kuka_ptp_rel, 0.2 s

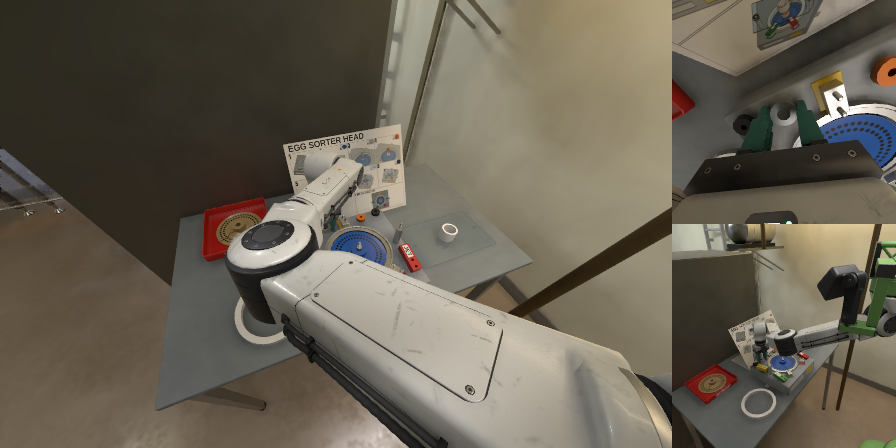R joints -29 74 102 80 104 76 -28, 925 -61 905, 0 0 -100, -45 -89 0, 36. Torso joints 525. Base. Camera 509 154 1444, 57 -35 -75, -52 -85 0

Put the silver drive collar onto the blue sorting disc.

PTP_REL {A1 0.01, A2 0.05, A3 -0.05, A4 -0.01, A5 -0.07, A6 0.05, A7 0.04}
GRIP(0.0)
